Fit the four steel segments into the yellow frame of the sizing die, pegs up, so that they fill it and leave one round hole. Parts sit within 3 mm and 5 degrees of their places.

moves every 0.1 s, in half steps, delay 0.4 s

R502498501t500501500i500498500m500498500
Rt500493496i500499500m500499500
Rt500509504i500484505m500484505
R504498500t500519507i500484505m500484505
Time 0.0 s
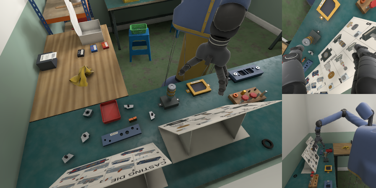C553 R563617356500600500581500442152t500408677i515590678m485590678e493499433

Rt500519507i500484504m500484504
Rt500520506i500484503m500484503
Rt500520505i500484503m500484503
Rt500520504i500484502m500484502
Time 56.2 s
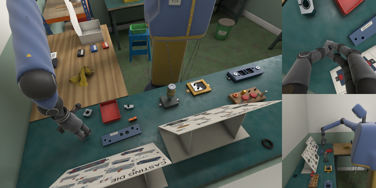C553 R422665318500600500591500458000t500489676i515514679m485503675e392539415

R502456504
R505426503500494500500
R508402503500486500500e504458509
R515390507500480500500
R528386513500474500500
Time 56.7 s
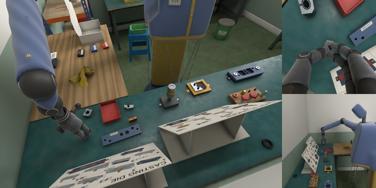C553 R422665318500600500591500458000t500490676i515513679m485501674e392538415

R546396521502472501500
R564408530503470499500e511456505
R581428537503466499500e512458503
R594446542503464499500
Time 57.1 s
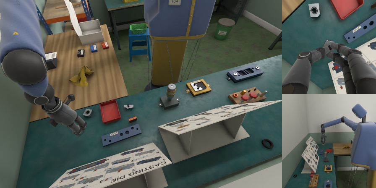C553 R423647319501600500594499466000t500490676i515514679m485501674e391530419

R602464548503462499500
R604482549501460498500i500478490
R602492548501460498500e514490485
R598496547501462498500e519486481
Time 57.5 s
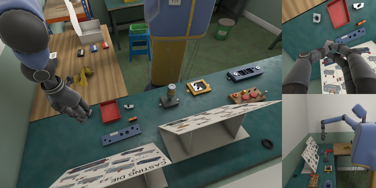C553 R435628324501600500599499488000t500490676i515514679m485501674e392521422

R599496545501460498500e521486478
R597496544502460497500e522490476
R594496542502460497500e525488475
R591496543501460498500
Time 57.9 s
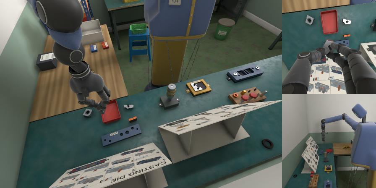C553 R456624334501600500599499516000t500490676i515513679m485501674e395517421

R591496543501460498500
R591496543502460497500
R588498541502460497500e536484468
R586498540501460498500
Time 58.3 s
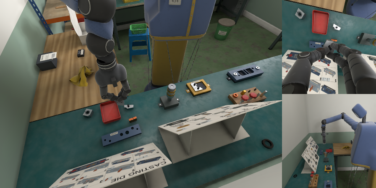C553 R473624342501600501592499540000t500490676i515514679m485501674e400513416

R586496540503462499500
R586496540503462499500
R585496541501460498500
R587496542501460498500e548486464
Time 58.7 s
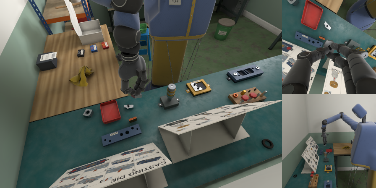C553 R494624351502600502574498567000t500490676i515513679m485501674e407509409

R587496542501462498500e553482465
R589496539501460498500e559484462
R588496541503460499500e563488459
R588496541503462499500t500516493i500477489e565488460
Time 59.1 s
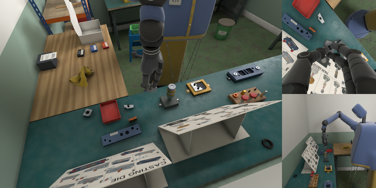C553 R512624360501600503551497586000t500490676i515513679m485501674e418506401

R589496542501462498500e568488463
R589496542501462498500e573490463
R593496544501460498500e579490464
R595498545503460499500e583490465
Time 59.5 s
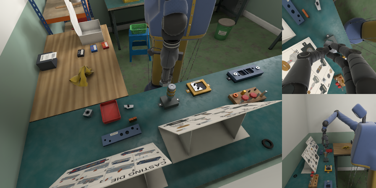C553 R530624368500600504525496597000t500490676i515513679m485501674e432501392

R596498546503462499500e591492467
R601498546501462498500e596492468
R602502548501462498500e602496469
R602512548501462498500e608502471
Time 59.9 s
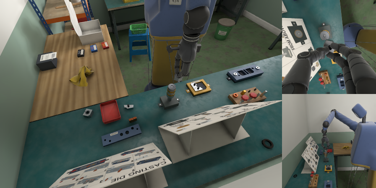C553 R549624376499600504496496600000t500490676i515513679m485501674e450497384

R598530547503464499500e609516469
R591546543501466498500e609530469
R577568536501468498500e601546467
R560586528500470500500e588560465
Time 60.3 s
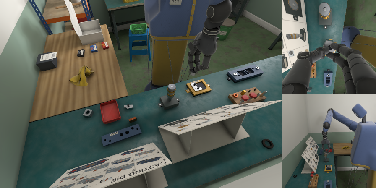C553 R570624386498600505468495595000t500490676i515513679m485501674e473495377

R541598521501472498500e572572467
R523604512501476498500e554576470
R508594505498482499500e535568475
R502578504498490499500e520560479
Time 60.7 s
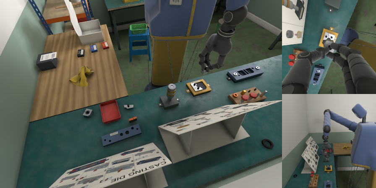C553 R587632394497600505448494585000t500490676i515513679m485501674e497500370

R501546503e504538486
R502518501
R502502501498500499500
hold
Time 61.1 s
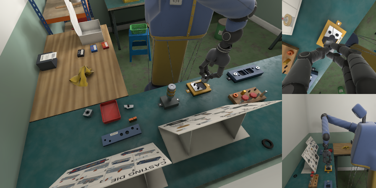C553 R594656397495600505431493572000t500490676i515513679m485501674e511514364

hold
hold
hold
hold
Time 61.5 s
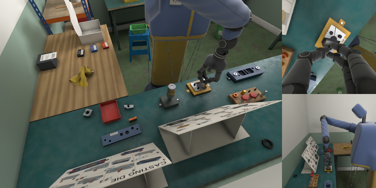C553 R594663398496600505430494571000t500490676i515513679m485501674e512519363

R499498502
hold
hold
Rt500515493i500476488
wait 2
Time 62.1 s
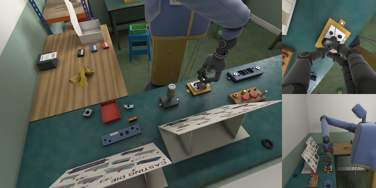C553 R594663397496600504430494571000t500490676i515513679m485501674e512519363

R504498500
R504502500
R503510502
R502516501
R502516501
R502514501
R503510499
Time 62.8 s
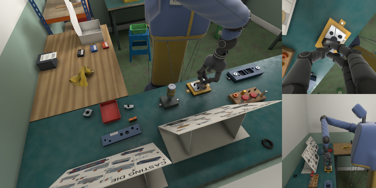C553 R594663397496600504430494571000t500490676i515513679m485501674e512520362

R505506496498498499500
R507500493497498498500
R504500493495498497500
R504500498495496497500
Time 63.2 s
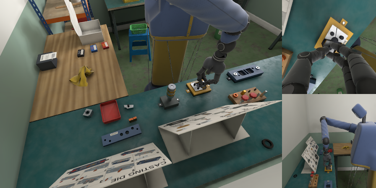C553 R594667397496600504430494571000t500490676i515513679m485501674e513523362

R502502501496496495500
R503500502496498495500
hold
R503496502
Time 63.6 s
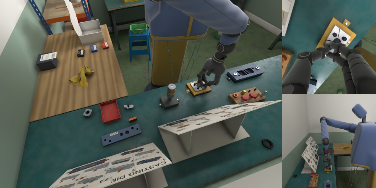C553 R595668395497600502429496570000t500490676i515513679m485501674e513524361

hold
Rt500511495i500482492m500496498
R502498501t500504498i500494497m500499499
Rt500499500i500501500m500501500
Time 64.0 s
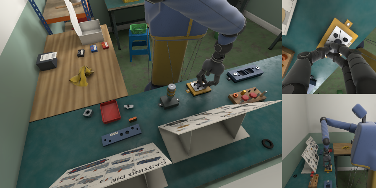C553 R595669395500600500428500569000t500490676i515513679m485501674e512524361

Rt500498500i500502500m500502500
Rt500497500i500503500m500503500
Rt500496500i500504500m500505500
Rt500493500i500505499m500511502
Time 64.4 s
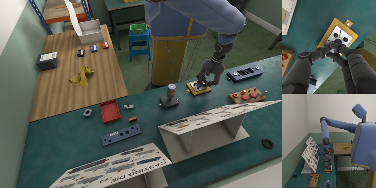C553 R595669395500600500428500569000t500489677i515513679m485501674e512524361

Rt500495500i500503499m500511503
Ri500500499m500509503
Ri500498500m500506502
hold
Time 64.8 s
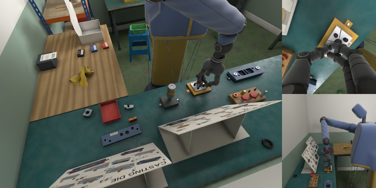C553 R595669395500600500428500569002t500486677i515517679m485504674e512524361

hold
R493484507
R481468512500498500500
R464464515500496500500e461468509
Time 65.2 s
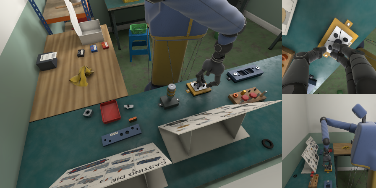C553 R595669395500600500428500569014t500481677i515519678m485515677e512524361

R453472515e454470509
R433480512500496500500
R419486508
R406492503501496503500
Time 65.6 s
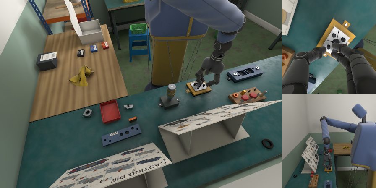C553 R594667396500600500428500569014t500481677i515518678m485517678e509522362

R401496500501496503500e400492513
R400498498e390492518
R395500498500496500500e383498526
R390500499501496503500e378502530
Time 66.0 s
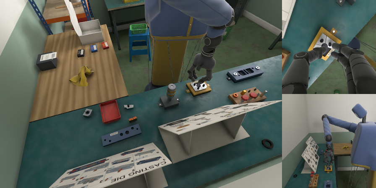C553 R580662399501600500426501567014t500481677i515518678m485517678e496517363

R390498499501496503500e375502537
R392498499e375502545
R392496499499496502500e372502554
R392494491499496502500e371502563
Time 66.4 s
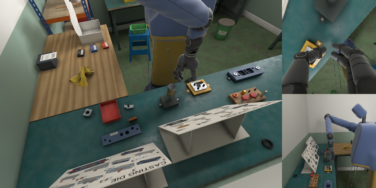C553 R561661398501600500424501565014t500481677i515518678m485517678e474515367

R396496482e374506570
R399496465501498503500e381508574
R406498451e393510572
R411500442499498502500e407512569
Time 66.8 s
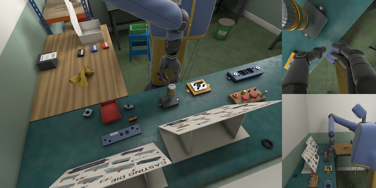C553 R534661397501600500422501563014t500481677i515518678m485517678e447515377

R414504437499498502500e406536567
R417506434499496502500e400576565
R415510435e410586561
R414514437e433556555
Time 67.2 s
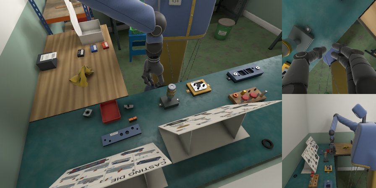C553 R512661390501600500421500561014t500481677i515518678m485517678e422517392

R422514440499498502500e457530542
R439508450e469532530
R458504465e470540526
R478502482e480530516
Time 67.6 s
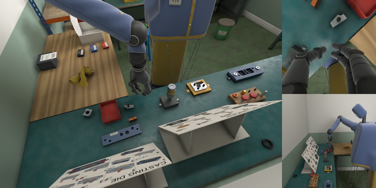C553 R494663376501600501420500560014t500481677i515518678m485517678e402528405

Re491516506
hold
hold
hold
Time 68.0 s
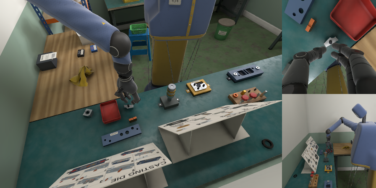C553 R480666366501600501419500559014t500481677i515518678m485517678e394535413

hold
R500510500
R499522502499502502500
R501524503
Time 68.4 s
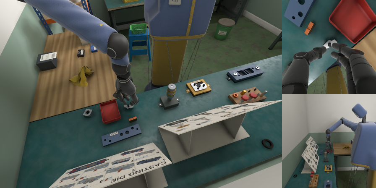C553 R479666365500600500419500559014t500481677i515518678m485517678e394537413

R503518502
R503512502
R501506503
hold
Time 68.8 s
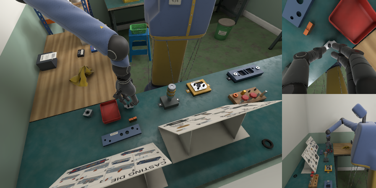C553 R479668365500600500419500559014t500481677i515518678m485517678e394538413

hold
hold
Rt500505500i500495500m500496500
hold
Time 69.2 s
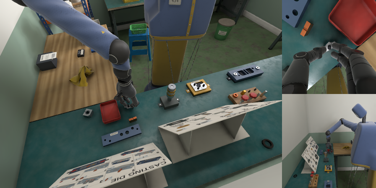C553 R479672365500600500420500559014t500481677i515518678m485517678e394540412

Rt500505500i500495500m500496500
Rt500505500i500495500m500495500
Rt500501500i500499500
Rm500495500
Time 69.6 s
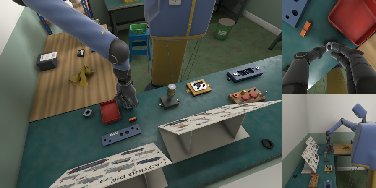C553 R478672365500600500420500559011t500483677i515516678m485516678e394540412

R503500502t500502499i500498499m500499500
Rt500509496i500492497m500496498
Rt500516493i500486494m500491495
Rt500521490i500482492m500487493
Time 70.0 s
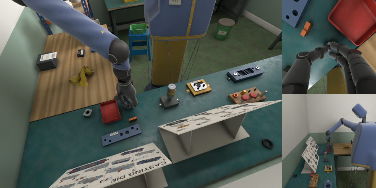C553 R478672365500600500420500560004t500486677i515514679m485511678e394540412

R502494501t500519491m500490495
R502490501
R502482501t500517492i500481492m500495498
R501472503
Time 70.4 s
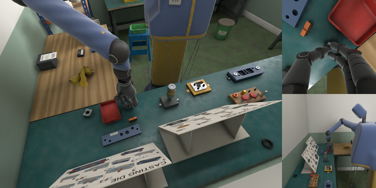C553 R479672365499600500420500560000t500488676i515513678m485504675e394540412

R503468502t500516492
R503472502
R502480501
R502488501
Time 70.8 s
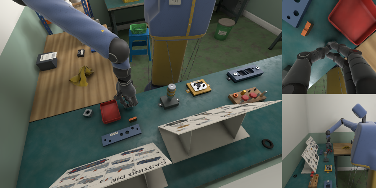C553 R478670365500600500420500560000t500490676i515514678m485502674e394539412

hold
hold
R502470501e500484507
R505442503e499470513
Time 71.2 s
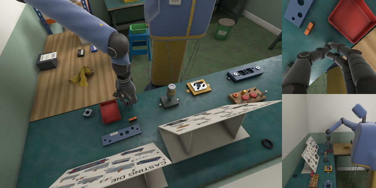C553 R478666365500600500420500559000t500490676i515514679m485501674e393537413

R523418512499498502500e504460509
R542412524501496503500e513456499
R567424537503494502500e530456479
R586444547503492502500e543460461
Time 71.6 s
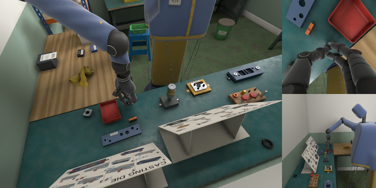C553 R478662365500600500420500560000t500490676i515514679m485501674e394536414

R599466553503492502500i500480491e556466445
R603480555503492502500e565472437
R606492557503492502500e578480428
R605496554502490501500e582484429
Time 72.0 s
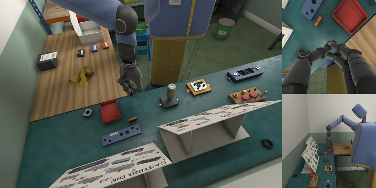C553 R489646370499600500418499557000t500490676i515514679m485501674e397526413

R608498553502490501500e591484427
R607498551502492501500e598484429
R611498546503492502500e608488429
R613498542503492499500e613492436
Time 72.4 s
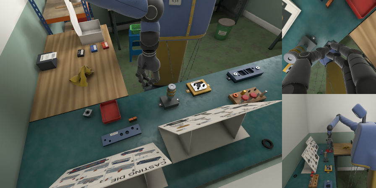C553 R510643381497600501415497552000t500490676i515514678m485501674e412519399

R615498539503492499500
R613498535502494501500
R615498532e621500450
R615498527501498498500e616500462
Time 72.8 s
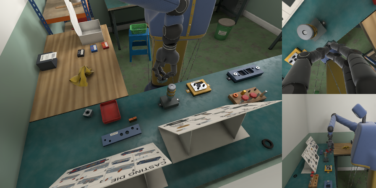C553 R532643391495600502411495546000t500490676i515514678m485501674e436514383

R616500526e615504468
R613504523e614512472
R612516521e615522475
R608528520e611532477
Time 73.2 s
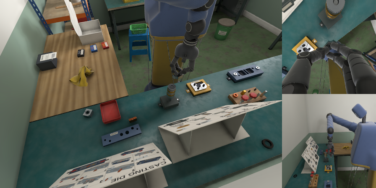C553 R556643398494600502410493543000t500490676i515514678m485501674e464513371

R591550517e596548478
R571570514e584564479
R540574508e551564482
R516560505t500515493i500479491e520552487
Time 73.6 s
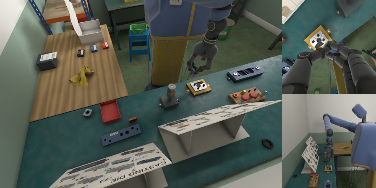C553 R579646402494600503410493542000t500490676i515514678m485501674e491514365

R501534503
R499508502
hold
hold
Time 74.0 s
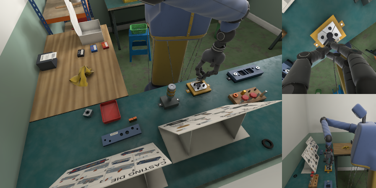C553 R592660404494600503410493543000t500490676i515514678m485501674e510525361

hold
hold
R502498501
R501500503
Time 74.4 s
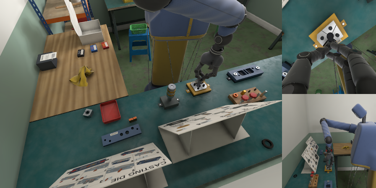C553 R592663404495600503410494543000t500490676i515513679m485501674e511529360

R502504504
R503508502
R501508498497500501500
R499504494493500503500
R499502497
R502502501
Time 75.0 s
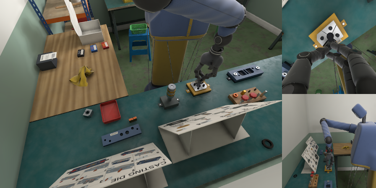C553 R592664404495600503410494543000t500490676i515513679m485501674e511529360

R502504501i500478490
R502508501501500498500
R500508500502500497500
R499508502501500494500
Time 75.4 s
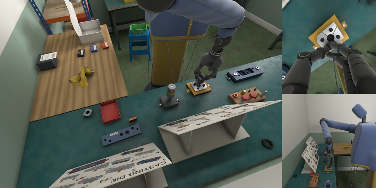C553 R591665403494600500410494543000t500490676i515513679m485501674e513530360

R501506503500500493500
R500504504497500493500
R501502503496500495500
hold
